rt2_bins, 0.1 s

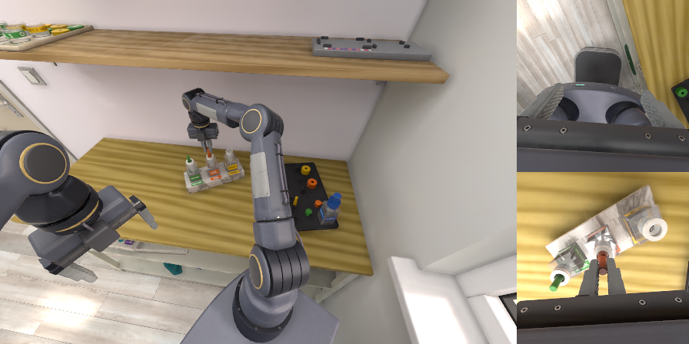R 566 -445 191, 0 0 -100, -83 -56 0, 11. L 308 -25 369, 0 0 -100, 0 -100 0, 110. Base. Head -54 47. Camera 19 -66 730, 40 -55 -74, -81 -59 0

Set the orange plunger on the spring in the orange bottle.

0 128 128 124 128 128 128 237 128 128 128 128 128 128 0 128 128 128 128 128
